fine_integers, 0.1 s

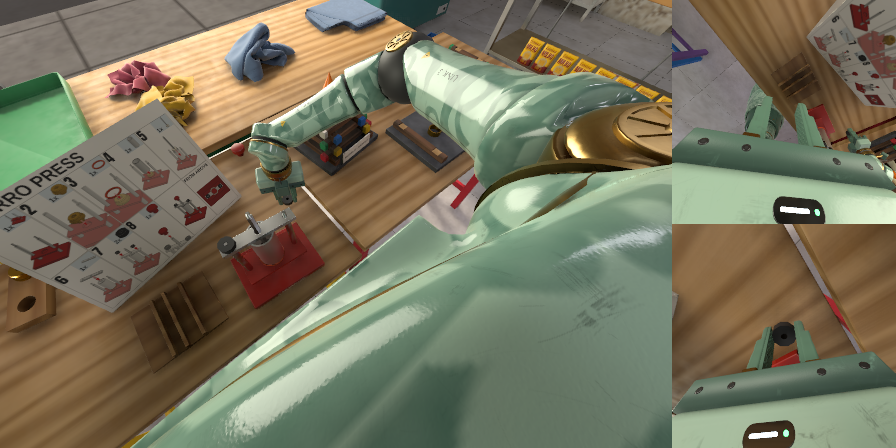R 492 -178 33, 1 0 -100, -43 -90 0, 29. L 398 295 353, -1 0 -100, 67 -74 0, 33. Base. Head -39 62. Camera 106 -40 613, 36 -30 -88, -63 -78 0
49214,-17800,3350,30618,-6947,117,2883,39796,29504,35305,-29291,-11350,97,3342,0,0,0,-6827,10843

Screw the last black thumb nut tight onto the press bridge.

48497,-17362,7697,31022,-4375,66,0,39757,29506,35334,-29291,-11351,91,3341,-17,13,4,-6820,10842
